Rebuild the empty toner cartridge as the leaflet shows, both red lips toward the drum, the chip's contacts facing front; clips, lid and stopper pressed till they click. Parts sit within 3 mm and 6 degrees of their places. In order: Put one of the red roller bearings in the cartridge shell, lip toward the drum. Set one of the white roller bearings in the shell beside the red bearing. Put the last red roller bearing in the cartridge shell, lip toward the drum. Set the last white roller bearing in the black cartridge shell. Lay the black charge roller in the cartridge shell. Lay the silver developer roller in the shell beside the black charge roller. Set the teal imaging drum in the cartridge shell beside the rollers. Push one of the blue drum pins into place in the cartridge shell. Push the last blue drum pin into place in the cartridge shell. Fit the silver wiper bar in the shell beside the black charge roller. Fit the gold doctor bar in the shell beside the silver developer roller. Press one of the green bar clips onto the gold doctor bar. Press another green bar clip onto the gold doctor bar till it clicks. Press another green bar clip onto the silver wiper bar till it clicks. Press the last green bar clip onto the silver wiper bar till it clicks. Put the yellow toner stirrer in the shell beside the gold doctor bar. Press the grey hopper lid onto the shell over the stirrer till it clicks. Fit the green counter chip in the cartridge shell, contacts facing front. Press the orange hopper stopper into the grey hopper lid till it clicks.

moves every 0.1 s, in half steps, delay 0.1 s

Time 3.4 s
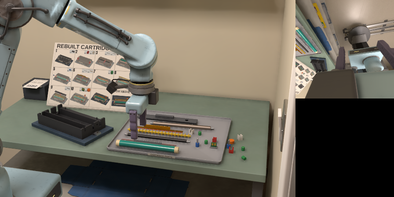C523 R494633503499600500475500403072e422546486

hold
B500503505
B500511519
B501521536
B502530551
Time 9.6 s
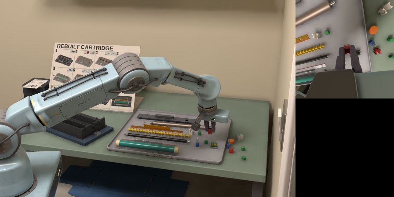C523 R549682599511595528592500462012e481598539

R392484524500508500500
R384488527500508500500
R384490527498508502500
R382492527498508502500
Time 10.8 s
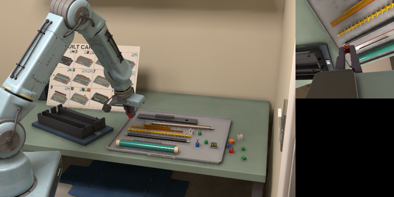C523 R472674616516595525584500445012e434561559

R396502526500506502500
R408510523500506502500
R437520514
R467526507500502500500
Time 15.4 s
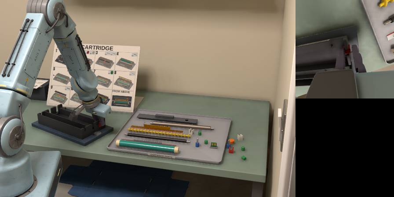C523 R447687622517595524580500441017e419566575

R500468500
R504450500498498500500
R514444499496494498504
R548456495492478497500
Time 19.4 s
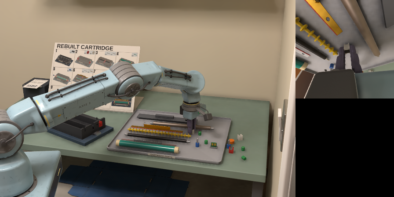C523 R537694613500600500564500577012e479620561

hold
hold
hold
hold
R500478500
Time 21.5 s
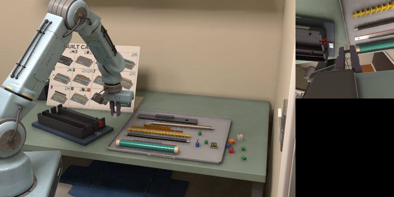C523 R460674614500600500595500468012e439565561

R406506501500542502500
R430516503500532500500
R460524502498518500500
R484522502498508502500
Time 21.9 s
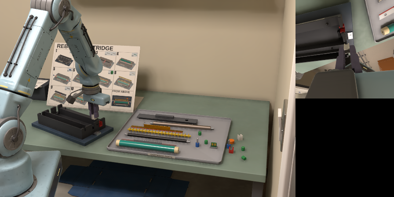C523 R442676614500600500582500442012e426561565

R498512500
hold
R500500500
hold
R500500500502500498500
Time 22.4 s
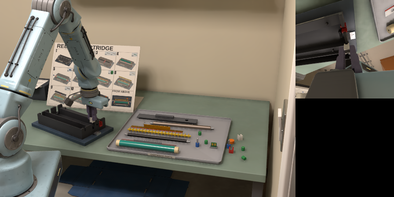C523 R441679614499600499580500440012e426562567

R498502498
R498506498
R500508500
R500508500
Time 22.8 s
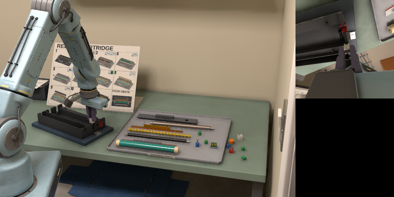C523 R441680614500600500580500440012e425562567

R502504498
R502506498
R500508500
R500508500
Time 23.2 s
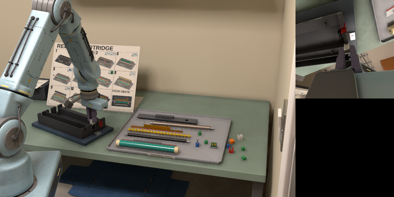C523 R441681614500600500580500440012e426563568

R500508500
R500510500
R500512500
R500512500
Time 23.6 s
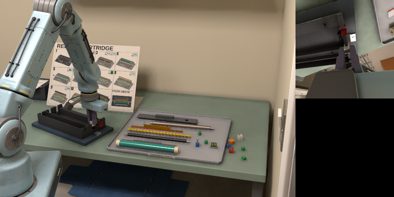C523 R441683614500600500580500441012e426564569

R500510500
R500510500
R500510500
R500510500
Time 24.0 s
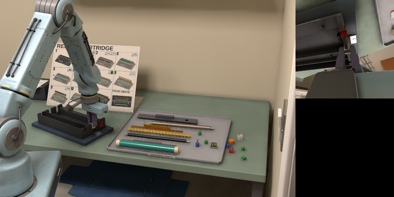C523 R441685614500600500580500440012e427565571

R500510500
R500508500500500500510
R500504500500500500506
hold
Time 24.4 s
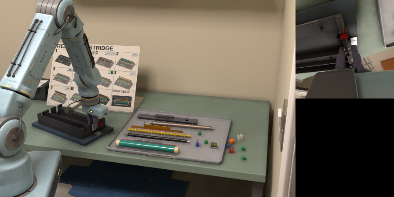C523 R441687614500600500580500440020e427566572

hold
hold
hold
R500486502
R500468502
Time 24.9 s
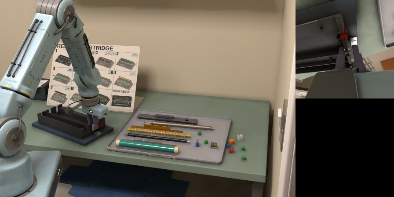C523 R441687614500600500580500440018e427566572

R512452497500504498500
R529444491500508498503
R565456482500516496500
R598474474497524494500
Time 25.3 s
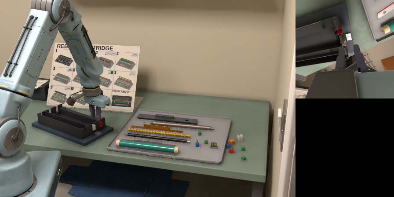C523 R446676613501600500578499437021e426561566

R618490471497530492500
R618500471499530492500
R618504471501530492500
R618504469501532492500
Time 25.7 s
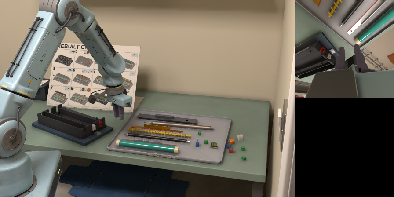C523 R475674606507600498559494420021e435564562

R616506469501530490500
R620506470501530490500
R618506471501530492500
R618506469503530492500
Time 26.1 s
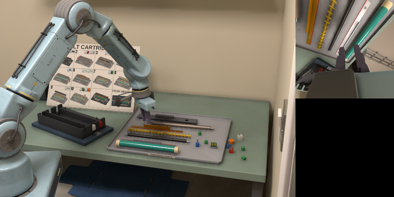C523 R501676599513599496538491408021e446570562

R618506469503530490500
R618504471503530490500
R616504471503530490500
R616506471505530489500
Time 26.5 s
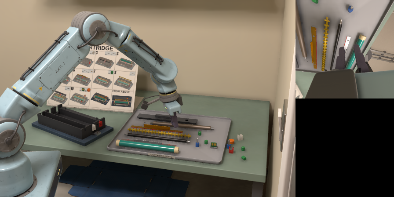C523 R526677592519598495516492402021e457580562

R620506468505530489500
R618506471505528491500
R614506471505528489500
R608508474505528489500
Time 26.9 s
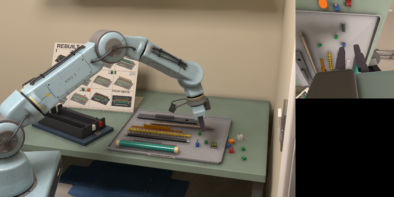C523 R552678586525597493493495400021e470596560

R594512477505524491500
R576518481505518493500
R559522486503514494500
R537528492504508496500
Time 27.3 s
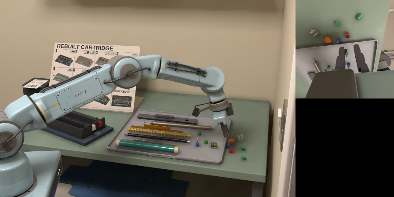C523 R570682581528596492478499403021e480616556

R516524498502504498500
hold
R502502502
hold
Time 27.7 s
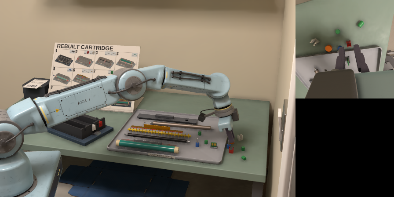C523 R572685581529595492476499403021e482621556

hold
R498518498
R498534498500498500500
R500540498
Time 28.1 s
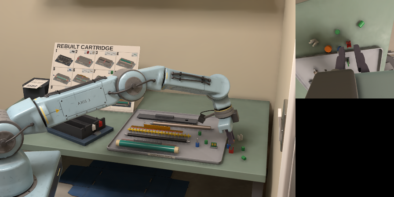C523 R572689581529595492476499403021e482622556

R500532498
R500526496
R500518496
R500510496
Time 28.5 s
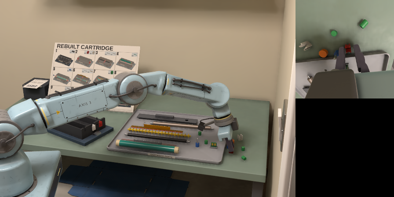C523 R572695580529595493477500403021e483625556

hold
hold
R500500500500500500488
hold
hold
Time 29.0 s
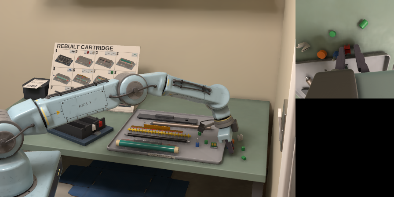C523 R572696580529595493477500403021e483625556

hold
R500500500500500500495
hold
hold
